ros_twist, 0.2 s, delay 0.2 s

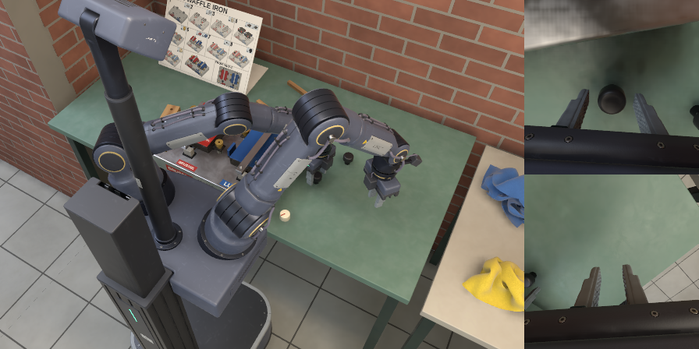R 359 -455 989, 0 0 -100, -64 -77 0, 28. L 448 -237 856, 0 0 -100, 97 -25 0, 58. Base. Camera -463 -579 2096, 53 32 -79, 50 -86 -1

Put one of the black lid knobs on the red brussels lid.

right_twist: {linear: {x: 0.000, y: 0.000, z: 0.000}, angular: {x: 0.00, y: 0.00, z: 0.00}}
right_gripper: {position: 0.028}
left_twist: {linear: {x: 0.003, y: -0.002, z: 0.001}, angular: {x: 0.00, y: 0.00, z: 0.00}}
left_gripper: {position: 0.018}
cmd_vel: {linear: {x: 0.000, y: 0.000}, angular: {z: 0.00}}
